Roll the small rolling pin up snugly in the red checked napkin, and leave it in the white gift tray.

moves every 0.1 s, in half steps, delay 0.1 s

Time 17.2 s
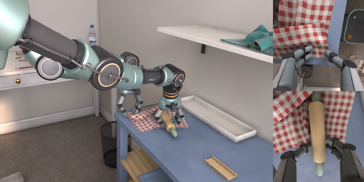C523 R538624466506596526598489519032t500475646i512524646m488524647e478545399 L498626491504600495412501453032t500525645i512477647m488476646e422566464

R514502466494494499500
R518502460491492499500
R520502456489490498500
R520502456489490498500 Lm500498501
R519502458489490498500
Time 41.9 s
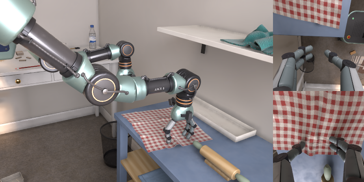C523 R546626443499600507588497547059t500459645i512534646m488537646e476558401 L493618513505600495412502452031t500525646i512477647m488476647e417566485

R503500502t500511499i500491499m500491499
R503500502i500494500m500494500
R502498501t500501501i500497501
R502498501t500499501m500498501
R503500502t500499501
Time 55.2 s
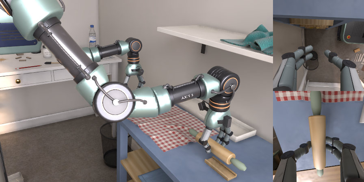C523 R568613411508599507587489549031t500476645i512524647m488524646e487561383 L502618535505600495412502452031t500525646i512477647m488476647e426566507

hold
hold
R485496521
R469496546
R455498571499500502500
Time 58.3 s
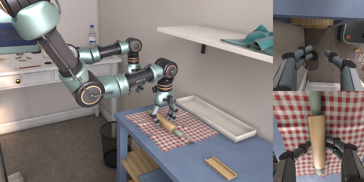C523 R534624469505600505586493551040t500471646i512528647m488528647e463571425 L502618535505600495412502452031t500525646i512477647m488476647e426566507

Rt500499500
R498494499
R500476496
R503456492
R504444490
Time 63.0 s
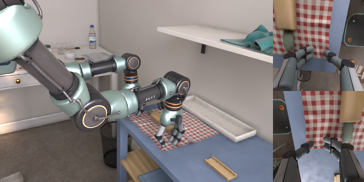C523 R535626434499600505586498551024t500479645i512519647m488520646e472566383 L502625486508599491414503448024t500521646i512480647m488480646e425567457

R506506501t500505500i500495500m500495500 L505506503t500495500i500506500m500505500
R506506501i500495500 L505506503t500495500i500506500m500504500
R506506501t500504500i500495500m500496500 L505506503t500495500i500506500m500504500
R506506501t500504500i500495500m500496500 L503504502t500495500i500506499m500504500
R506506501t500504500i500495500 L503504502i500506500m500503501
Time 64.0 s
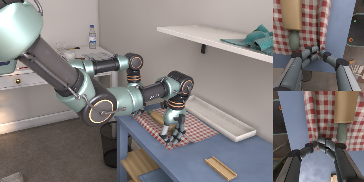C523 R537626436498600505586499551000t500490646i512506647m488507646e475563384 L505625488509599491414503448000t500509646i512492648m488492646e428565459

R501500498t500505500i500495500m500496500 Lt500501500m500504501
Rt500506500m500495500 L498500499m500505500
R498502499t500504498i500496498m500497499 Lt500497499i500505498m500501500
Rt500509496i500492496m500493497 Lt500492497i500507496m500503498
Rt500514493i500488494m500490495 Lt500488495i500509495m500505497
Rm500489496 Lt500487494i500511494m500507496
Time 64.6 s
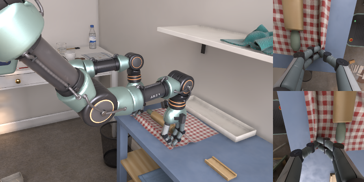C523 R538625436498600505586499551000t500492647i512504648m488505647e475563384 L505625488509599491414503448000t500510646i512497648m488497647e428565459

hold
R496502495 L495498497
R482500487506500501500m500490495 L482496491496500502500
R467496477511500505500 L468492483493502503500
R459494472513500506500 L460490477491502504500
R460492473514500504500 L461490476492502505500
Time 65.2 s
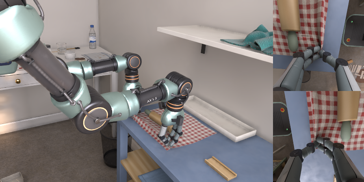C523 R535625434497600509586498551000t500492646i512503647m488504647e472566381 L502625487507599489414500449000t500508646i512497648m488497646e426566458

R474494481 L475494487
L492496495497500501500
hold
hold
hold
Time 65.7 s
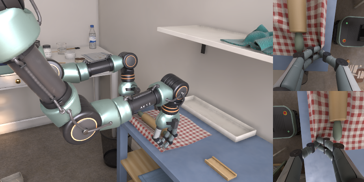C523 R530624431495599515586496551000t500492646i512503647m488504647e466571377 L497624483505599484414496449000t500508646i512497648m488497646e423569456

hold
hold
R499498497
hold
hold
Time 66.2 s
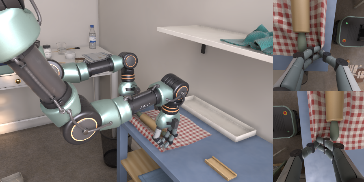C523 R530624430495599515586496551000t500492646i512503647m488504647e466571377 L497624483505599484414496449000t500508646i512497648m488497646e423569456

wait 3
L498498499
hold
R505484503502500501500 L503484502501500498500
R515462510 L512462507501498494500
R532452520502498501500 L527452517504496490500
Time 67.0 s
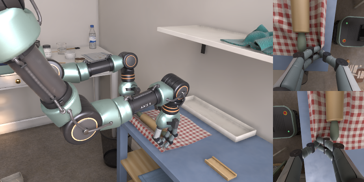C523 R530624430495599515586496551000t500492646i512503647m488504647e467571377 L497624483505599484414496449000t500508646i512497648m488497646e423569456

R547460530502496501500 L543462529503496492500
R558474536 L555476537501496494500
R558488539 L557488538
R556496535 L553496536501498498500
R554498534501498498500 L553500536
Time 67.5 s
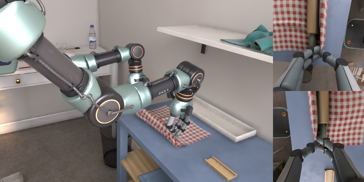C523 R541616438494598516585497552000t500492646i512503647m488504647e481561383 L507615490511598487415502447000t500508646i512497648m488497646e431562463

R547508530503498495500 L545510530503498495500
R539520524507502488500 L536520525505498492500
R527534517513504482500 L524532518507498488500
R515540510515504479500 L515536510508496486500
R507532504511504483500 L507530504506498490500
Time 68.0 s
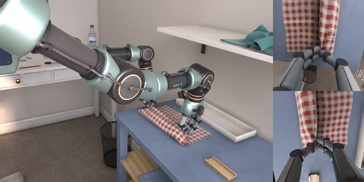C523 R554619446499598519585491552000t500492646i512503647m488504647e491549387 L520619498515598489416507446000t500508646i512497648m488497646e439550471

hold
R498500499502500497500 L497502501501500498500
R497500498
Li500511495
Rt500512495i500490496m500491496 L497498498t500492497i500508497m500504499
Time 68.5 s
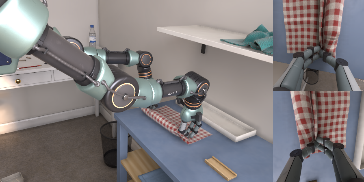C523 R556624447508596526584479550000t500492646i512503647m488504647e488553385 L522624499521598493418513445000t500508646i512497648m488496646e439551471

Lt500494498i500507497m500502499
Rt500513494i500489495
R498498499t500510495i500492496m500493496 L498498499t500496498i500504497m500500499
R502496501t500501497i500502498m500502498 L502496501t500505499i500494499m500492500
R503494502t500491499i500512499m500511499 L503494502t500513500i500484499m500484501
R505490503t500489500i500515500m500514500 L503490502t500516500i500482499m500483500
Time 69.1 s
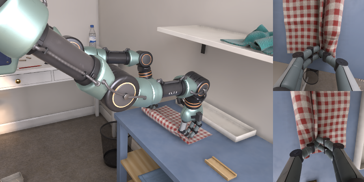C523 R556624447508596526584480550000t500492646i512503647m488504647e489553386 L522624499521598493418513445000t500508646i512496648m488495646e439551471

R508478495t500489501i500514501m500513501 L499478509i500485500
R512462484i500507500m500507500 L491464518t500507500i500492500m500494500
R506458471500500496500t500498500m500502500 L477458521t500502500
R496462462504502490500 L464462515502500501500
R484468454506502487500 L454468514503500502500m500499500
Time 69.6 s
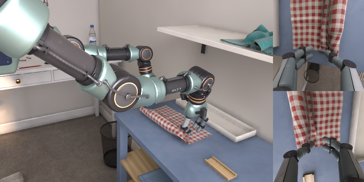C523 R559618445509596526584478550020t500481646i512518647m488518646e489554384 L522618503521598493418513445030t500525645i512477647m488478646e438552472

R472476450507502481500 L440478505505500503500
R461486445508502476500 L425490496506502506500
R452492441509502475500 L416498487506502506500
R447492438511502471500 L407498487506502506500
R444494432513502468500 L400500487506502506500
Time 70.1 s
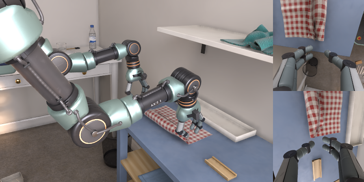C523 R552613432527591532580461546020t500481646i512518646m488518646e470572371 L505614504518598497417513446031t500524645i512477647m488477646e425565467

R442494431513502468500 L399498489507502507500
R442492431513502468500 L399498489506500509500
R442494431511504467500 L400500487506500509500
R444494432511504467500 L407500487506502506500
R442494431514504466500 L422500489506502506500
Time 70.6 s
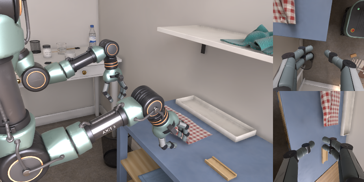C523 R539611416549577540567437539020t500481646i512518646m488518646e439581352 L481614501513599502416512447031t500524645i512477647m488477646e406576460

R445494433513502468500 L445498494
R453496443510502473500 L473498497502500504500
R467496458507502481500
R483498478505502489500
hold
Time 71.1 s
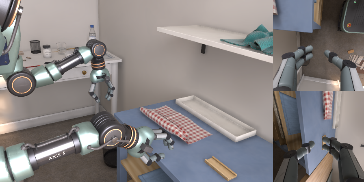C523 R526609400569557545548418531020t500481646i512518646m488518646e416576332 L466614500509599506415511449031t500524645i512477647m488477646e396579457

hold
hold
hold
hold
B503504500
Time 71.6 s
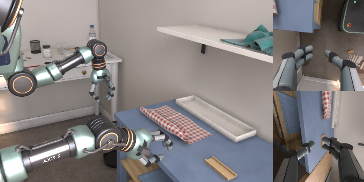C523 R525609398571554545546416529020t500481646i512518646m488518646e415575331 L467614500509599506415510449031t500524645i512477647m488477646e397579457

B509511500
B517521499
B524530499
B530539499
B535545500
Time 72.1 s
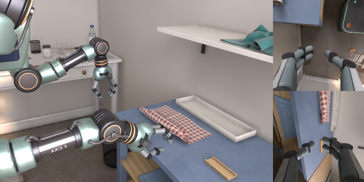C523 R526609407571554546546416529020t500481646i512518646m488518646e416575341 L468613509509599506415511449031t500524645i512477647m488477646e398579467

B539549499
B542553499
B542553499
B540552499
B537547499
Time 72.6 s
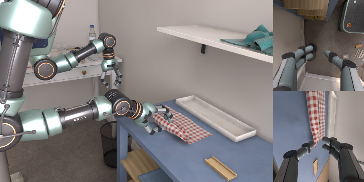C523 R530609440571554545546416529020t500481646i512518646m488518646e420575373 L473614542509599506415510449031t500524645i512477647m488477646e402579500

B533542499
R497498493 B529536500
B523529500
B516521500
B508511500
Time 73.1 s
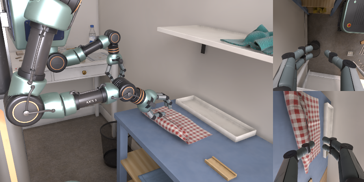C523 R534609467571554545546416529020t500481646i512518646m488518646e424575400 L476614569509599505414510449031t500524645i512477647m488477646e406579527

hold
hold
hold
hold
hold
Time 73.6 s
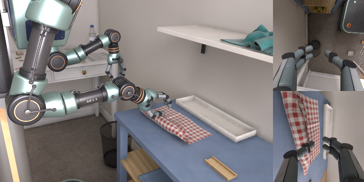C523 R534609469571554545546416529020t500481646i512518646m488518646e424575403 L477613571509599506414511449031t500524645i512477647m488477646e406579530

hold
L498498499
hold
hold
hold
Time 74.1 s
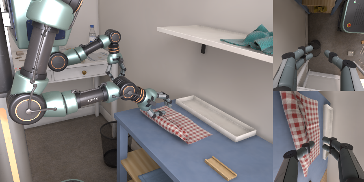C523 R534609470571554545546416529020t500481646i512518646m488518646e424575404 L477614572509599506414510449031t500524645i512477647m488477646e406579530

R497512501500498500500
R497524501500496500500
R498524499500496500500
R500516500
R508508505
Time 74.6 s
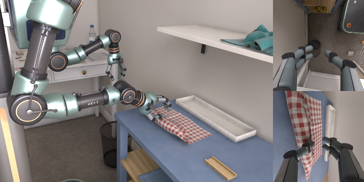C523 R534613470570554546545416530019t500482645i512518646m488518646e425575402 L477614572509599506414510449031t500524645i512477647m488477646e406579530

R520504513
R536502525t500497501
R548502532t500496501
R553500536t500495501
R552502535
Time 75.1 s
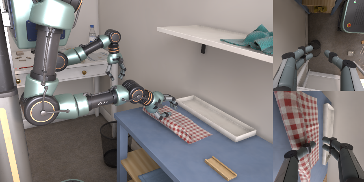C523 R543614476570554547545416530017t500484645i512518646m488518646e432578407 L477614572509599506414510449031t500524645i512477647m488477646e406579530

R553502536t500494501
R553504536
R553506536t500495501
R553508536t500496501
R542510526
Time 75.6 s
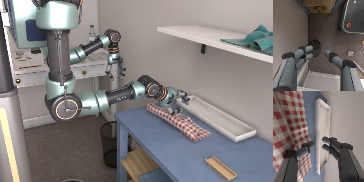C523 R555613485570555546546416530020t500480645i512518646m488518646e447581417 L477614572509599506414511449031t500524645i512477647m488477646e406579530

R531508519t500497501
R515494510
R502480501
R486472492t500501500
R472476480t500503499
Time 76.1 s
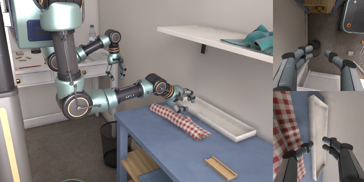C523 R562612489570555546546416530023t500477646i512518646m488518646e453581422 L477614572509599506414510449031t500524645i512477647m488477646e406579530

R454484469
R440492460
R433498456
R438498456
R448498465
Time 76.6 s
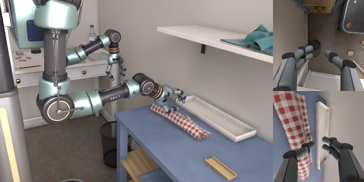C523 R549609480570555546546416530021t500480646i512518646m488518646e441581414 L477614572509599506414510449031t500524645i512477647m488477646e406579530

R464498478
R481500488
hold
hold
hold
R498498499
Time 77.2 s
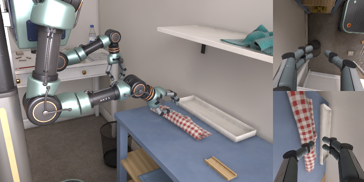C523 R543609476570554546545416530021t500480646i512518646m488518646e433579408 L477614572509599506414510449031t500524645i512477647m488477646e406579530

R498500499
R500510500
R502520501
R502520501
R502516501
R510508506
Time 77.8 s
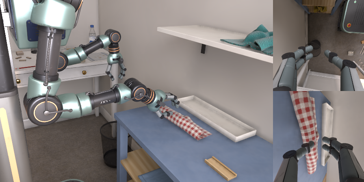C523 R543613476570554546546416530021t500480646i512518646m488518646e434579409 L477614572509599506414510449031t500524645i512477647m488477646e406579530

R524502515
R541498528
R553500536
R557500540
R557500538
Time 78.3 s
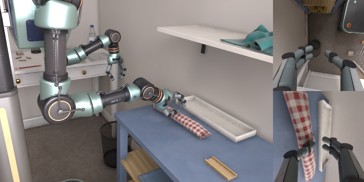C523 R551614482570554547545416530018t500483644i512518646m488518646e442581414 L477614572509599506414510449031t500524645i512477647m488477646e406579530

R557500538
R557500538t500496502
R545502530t500495502
R534502521
R517494511t500495501
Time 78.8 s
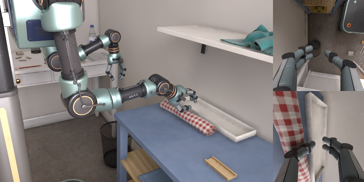C523 R567613492570554546546416530018t500483645i512518646m488518646e457581424 L477614572509599506414510449031t500524645i512477647m488477646e406579530

R505486503t500495501
R496478495t500496501
R491474492t500499500
R492482495t500502499
R495492497t500503499
